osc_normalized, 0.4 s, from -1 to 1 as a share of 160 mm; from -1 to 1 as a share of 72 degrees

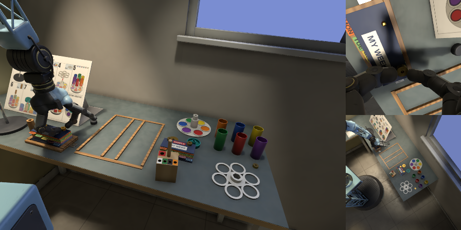R 627 152 853, 13 -8 -99, 81 -57 15, 15, tips 0 -22 158, 30 110 168, 0 16 159, -30 110 168. Camera 55 -239 1268, 88 -4 -48, 1 -100 9

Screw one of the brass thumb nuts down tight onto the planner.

[-0.012, -0.002, 0.002, 0.041, 0.021, -0.619, 0.84, 0.000, 0.000, 0.000, 0.000, 0.000, 0.000, 0.000, 0.000, 0.000, 0.000, 0.000, 0.000]
